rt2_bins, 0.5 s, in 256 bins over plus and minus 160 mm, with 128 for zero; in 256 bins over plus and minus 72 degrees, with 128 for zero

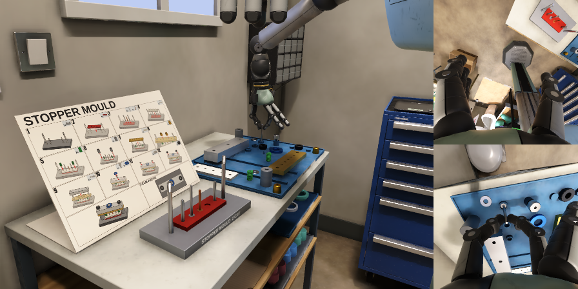R 372 -659 81, -7 3 -100, -89 45 8, 3, tips 0 -11 145, 23 101 131, 0 10 147, -23 97 134. L 372 239 446, 0 0 -100, 0 -100 0, 126, tips 0 76 145, 23 -74 147, 0 -74 147, -23 -74 147. Base. Camera 355 640 418, 15 -94 -31, -99 -15 1

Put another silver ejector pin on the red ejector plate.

0 131 134 160 128 128 128 255 128 128 128 128 128 128 128 128 128 128 128 128 128 128 128 128 128 128 0 128 128 128 128 128 128 128 128 128 128 128 128 128 128 128
